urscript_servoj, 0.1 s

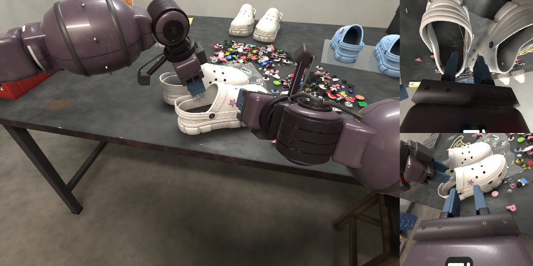R joints 99 56 -68 124 6 -66 -85, 730 -1 146, 85 42 -32, 35 -90 -25, 30. L joints 104 62 -58 94 75 -73 -6, 824 140 111, 31 -22 -92, 85 49 17, 34. Torso joints 75. Camera 339 18 403, 72 16 -68, 22 -98 0
servoj([1.7325, 0.9710, -1.1896, 2.1664, 0.0974, -1.1439, -1.4851]) # right
rq_move(174) # right
servoj([1.8100, 1.0742, -1.0207, 1.6461, 1.3077, -1.2817, -0.0976]) # left
rq_move(162) # left
set_torso([0.075])

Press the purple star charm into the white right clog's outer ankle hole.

servoj([1.7372, 0.9808, -1.1842, 2.1873, 0.1086, -1.1574, -1.4860]) # right
servoj([1.8587, 1.1219, -1.0102, 1.6913, 1.3630, -1.3263, -0.0846]) # left
